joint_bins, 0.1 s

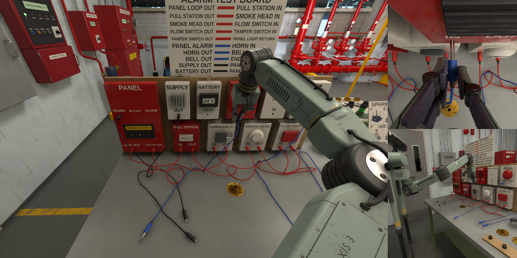R joints 45 109 -73 77 97 -90 22, 861 -14 262, 35 9 -93, 24 -97 0, 13. Torso joints 596. Base. Camera 243 22 567, 82 20 -53, 24 -97 0

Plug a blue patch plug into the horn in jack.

139 126 130 144 122 144 133 0 128 128 128 128
